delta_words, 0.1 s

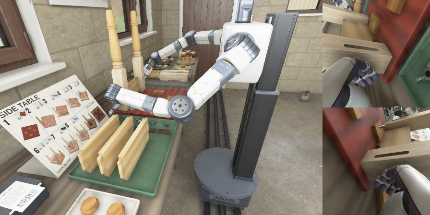R -174 466 1324, -58 82 5, -19 -7 -98, 60, tips 15 9 124, 21 84 126, 4 83 125, -13 85 121, -27 87 109. L -285 465 855, -53 82 22, -28 8 -96, 59, tips 15 -10 124, 21 -85 126, 4 -82 125, -12 -85 121, -27 -83 111. Base. Camera 1284, -2 47 88, 100 3 0

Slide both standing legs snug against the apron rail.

R near 1 tipaway 0 open 1t500500500i500500500m501502500r500500500l500500500 L away 5 tipaway 0 open 2t500500500i500499500m500496500r500499500l499496499
